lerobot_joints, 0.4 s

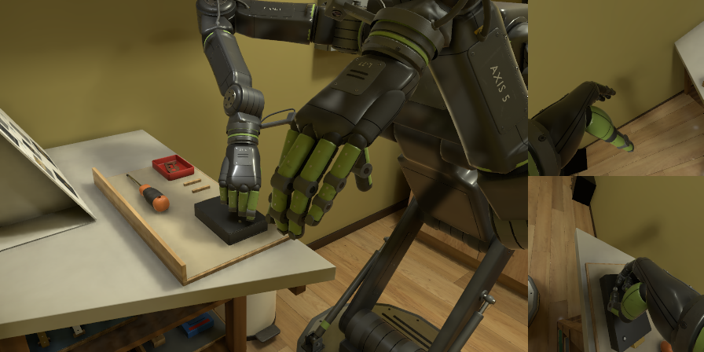R joints 97 46 -123 119 -124 30 -142, 419 -96 31, 0 1 -100, 60 80 1, 4, tips 18 33 106, 19 60 107, 6 43 75, -10 40 66, -21 39 60. L joints 63 23 -19 98 31 -115 22, 558 225 265, 0 0 -100, -100 0 0, 96, tips 15 12 123, 21 -106 124, 4 -106 125, -13 -107 122, -28 -104 102. Torso joints 401. Base. Camera 833 482 470, -55 -71 -44, -80 60 2
{"right_j1.pos": 97.4, "right_j2.pos": 45.8, "right_j3.pos": -122.6, "right_j4.pos": 118.8, "right_j5.pos": -124.1, "right_j6.pos": 30.2, "right_j7.pos": -141.6, "right_grip.pos": 4, "right_thumb_x.pos": 17.5, "right_thumb_y.pos": 33.0, "right_thumb_z.pos": 106.1, "right_index_x.pos": 18.5, "right_index_y.pos": 59.8, "right_index_z.pos": 107.3, "right_middle_x.pos": 6.3, "right_middle_y.pos": 43.3, "right_middle_z.pos": 74.7, "right_ring_x.pos": -9.9, "right_ring_y.pos": 40.2, "right_ring_z.pos": 66.3, "right_little_x.pos": -21.4, "right_little_y.pos": 39.1, "right_little_z.pos": 59.7, "left_j1.pos": 62.8, "left_j2.pos": 22.6, "left_j3.pos": -18.5, "left_j4.pos": 98.4, "left_j5.pos": 30.9, "left_j6.pos": -115.0, "left_j7.pos": 22.4, "left_grip.pos": 100, "left_thumb_x.pos": 15.0, "left_thumb_y.pos": 12.0, "left_thumb_z.pos": 123.1, "left_index_x.pos": 21.1, "left_index_y.pos": -105.6, "left_index_z.pos": 124.2, "left_middle_x.pos": 4.0, "left_middle_y.pos": -106.2, "left_middle_z.pos": 125.3, "left_ring_x.pos": -12.5, "left_ring_y.pos": -106.9, "left_ring_z.pos": 121.5, "left_little_x.pos": -28.1, "left_little_y.pos": -104.4, "left_little_z.pos": 102.2, "t1.pos": 401.1, "forward.pos": 0.0, "left.pos": 0.0, "turn_left.pos": 0.0}

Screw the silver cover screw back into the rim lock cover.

{"right_j1.pos": 97.8, "right_j2.pos": 46.0, "right_j3.pos": -122.8, "right_j4.pos": 118.9, "right_j5.pos": -123.5, "right_j6.pos": 30.2, "right_j7.pos": -142.0, "right_grip.pos": 2, "right_thumb_x.pos": 17.5, "right_thumb_y.pos": 35.9, "right_thumb_z.pos": 106.3, "right_index_x.pos": 18.5, "right_index_y.pos": 57.9, "right_index_z.pos": 107.6, "right_middle_x.pos": 6.3, "right_middle_y.pos": 43.3, "right_middle_z.pos": 74.9, "right_ring_x.pos": -10.0, "right_ring_y.pos": 40.6, "right_ring_z.pos": 66.5, "right_little_x.pos": -21.0, "right_little_y.pos": 38.4, "right_little_z.pos": 59.3, "left_j1.pos": 62.8, "left_j2.pos": 22.6, "left_j3.pos": -18.5, "left_j4.pos": 98.4, "left_j5.pos": 30.9, "left_j6.pos": -115.0, "left_j7.pos": 22.4, "left_grip.pos": 100, "left_thumb_x.pos": 15.0, "left_thumb_y.pos": 12.0, "left_thumb_z.pos": 123.1, "left_index_x.pos": 21.1, "left_index_y.pos": -105.6, "left_index_z.pos": 124.2, "left_middle_x.pos": 4.0, "left_middle_y.pos": -106.2, "left_middle_z.pos": 125.3, "left_ring_x.pos": -12.5, "left_ring_y.pos": -106.9, "left_ring_z.pos": 121.5, "left_little_x.pos": -28.1, "left_little_y.pos": -104.4, "left_little_z.pos": 102.2, "t1.pos": 401.0, "forward.pos": 0.0, "left.pos": 0.2, "turn_left.pos": 0.0}
